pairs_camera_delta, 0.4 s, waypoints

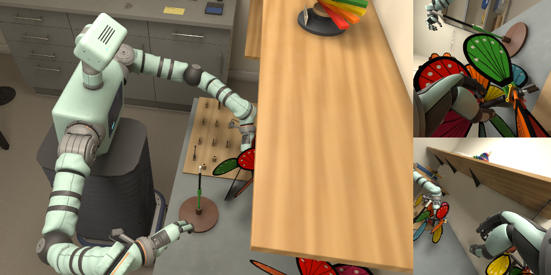R -65 253 892, 38 25 89, 78 -61 -16, 26, tips 13 20 104, 20 59 106, 5 58 105. L 178 95 1362, 37 78 50, 29 -61 74, 32, tips 12 -17 104, 20 -62 105, 5 -62 105. Base. Camera 1994, 3 -66 -75

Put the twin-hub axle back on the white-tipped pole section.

R: position x=+0 y=+0 z=+0 grip=+1 thumb thumb_x=+0 thumb_y=+0 thumb_z=+0 index index_x=+0 index_y=+0 index_z=+0 middle middle_x=+0 middle_y=+0 middle_z=+0 | L: position x=+13 y=+37 z=+21 rotation rx=-0.3 ry=-0.3 rz=+0.2 grip=+1 thumb thumb_x=+0 thumb_y=+0 thumb_z=+0 index index_x=+0 index_y=+0 index_z=+0 middle middle_x=+0 middle_y=+0 middle_z=+0 | base forward=+0 left=+0 turn_left=+0.0
